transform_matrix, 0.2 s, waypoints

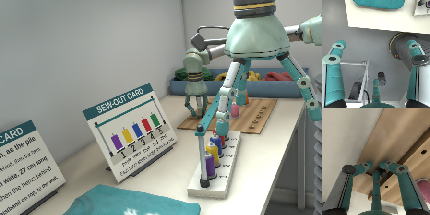R 468 -586 24, 0 0 -100, -85 53 0, 19, tips 0 -17 147, 15 9 147, -15 9 147. L 554 318 321, 0 0 -100, 0 -100 0, 142, tips 0 82 147, 71 -41 147, -71 -41 147. Camera 753 822 506, -9 -95 -29, -99 12 -11
right matrix: -0.534 -0.845 -0.002 0.468 -0.845 0.534 0.002 -0.586 0.000 0.003 -1.000 0.024; gripper: 0.019; thumb: 0.000 -0.017 0.147; index: 0.015 0.009 0.147; middle: -0.015 0.009 0.147
left matrix: 1.000 0.001 -0.002 0.554 0.001 -1.000 0.000 0.318 -0.002 0.000 -1.000 0.321; gripper: 0.142; thumb: 0.000 0.082 0.147; index: 0.071 -0.041 0.147; middle: -0.071 -0.041 0.147

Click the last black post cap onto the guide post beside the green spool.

right matrix: -0.534 -0.846 -0.001 0.468 -0.846 0.534 0.000 -0.590 0.001 0.001 -1.000 0.025; index: 0.015 0.009 0.146; middle: -0.015 0.008 0.146
left matrix: 1.000 0.002 -0.002 0.554 0.002 -1.000 -0.001 0.318 -0.002 0.001 -1.000 0.321
